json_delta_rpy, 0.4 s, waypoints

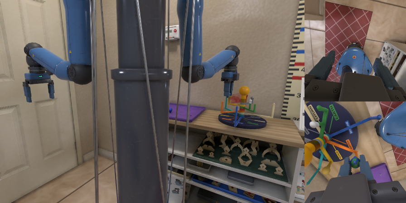R 244 -534 179, 2 -1 -100, -55 84 -2, 23. L 278 451 186, 2 2 -100, 76 -65 0, 94. Base. Camera -613 29 339, 97 -15 -21, -15 -99 -1

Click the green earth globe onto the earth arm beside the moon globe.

{"right": {"position": {"x": -59.0, "y": -97.1, "z": -0.3}, "rotation": {"roll": 0.8, "pitch": 0.7, "yaw": -10.2}, "grip": 0.00}, "left": {"position": {"x": 0.8, "y": -0.2, "z": -0.1}}}
